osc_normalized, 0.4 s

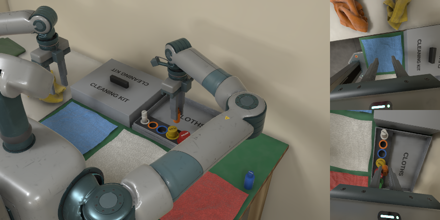R 638 -24 113, 0 0 -100, 100 0 0, 24. L 441 353 188, 0 -1 -100, 100 0 0, 49. Base. Camera -268 -618 1048, 62 44 -65, 58 -81 0

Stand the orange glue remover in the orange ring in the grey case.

[-0.096, 0.406, -0.083, 0.000, 0.000, 0.000, 0.72, 0.000, 0.000, 0.000, 0.000, 0.000, 0.000, 0.23, 0.000, 0.000, 0.000]
